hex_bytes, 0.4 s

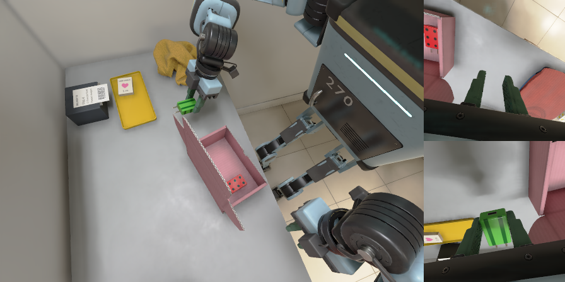R -34 515 366, -31 93 -19, 50 -1 -87, 39. L 212 465 -9, -7 100 -5, 52 0 -85, 29. Base. Camera 646, 5 91 42, 100 -5 0

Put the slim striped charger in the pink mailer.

8E5C757FC7FA8737C1B2B800800800800800800BD4800800800
